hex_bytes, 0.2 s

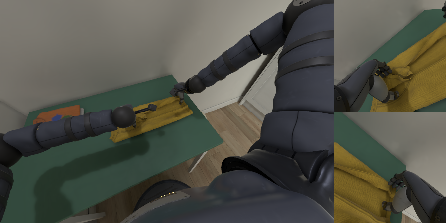R 63 498 483, -3 100 5, -40 -6 91, 50, tips 15 14 124, 21 80 125, 4 79 125, -12 80 122, -28 82 109. L -173 492 330, -3 100 7, 40 7 -91, 56, tips 15 -11 124, 21 -82 125, 4 -82 125, -13 -82 122, -28 -84 109. Base. Head -23 52. Camera 530, 0 79 61, 100 0 0

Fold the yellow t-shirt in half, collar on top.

8037C87F48A87F77F97A080080080080080080080080080080080080080080080080383A7F776F8147FD6BC800800800800800800800800800800800800800800800800800800800800
